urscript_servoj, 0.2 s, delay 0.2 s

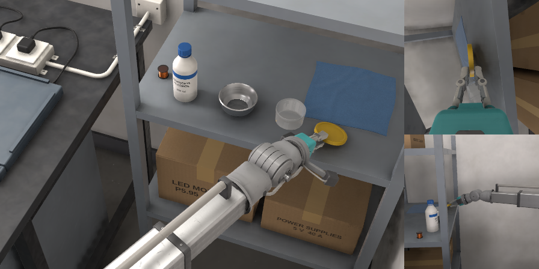R joints 70 140 133 0 -23 -90, 373 -876 35, 32 -87 -38, -12 36 -92, 9. Torso joints 430. Camera -289 -269 1045, 59 -28 -76, -43 -90 1
servoj([1.2181, 0.140, 0.133, 0.0084, -0.3935, -1.5691])
rq_move(223)
set_torso([0.430])

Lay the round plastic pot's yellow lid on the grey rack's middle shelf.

servoj([1.2183, 0.141, 0.134, 0.0137, -0.4035, -1.5713])
rq_move(167)
